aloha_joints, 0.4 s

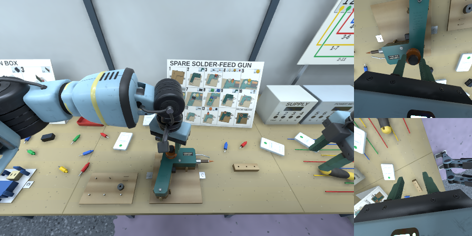R joints 142 83 -106 125 -83 94 146, 383 -395 164, 0 0 -100, -97 25 0, 50. L joints 120 17 -94 102 -89 87 64, 451 19 105, 0 1 -100, 36 93 1, 35. Torso joints 393. Base. Head 0 45. Camera 201 0 498, 71 0 -71, 0 -100 0
[2.086, 0.298, -1.634, 1.780, -1.559, 1.517, 1.112, 0.32, 2.472, 1.443, -1.849, 2.178, -1.452, 1.646, 2.553, 0.45, 0.393, 0.000, 0.000, 0.000, -0.002, 0.786]

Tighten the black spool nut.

[2.080, 0.300, -1.628, 1.779, -1.559, 1.522, 1.595, 0.26, 2.471, 1.443, -1.849, 2.178, -1.452, 1.646, 2.553, 0.45, 0.393, 0.000, 0.000, 0.000, -0.001, 0.784]
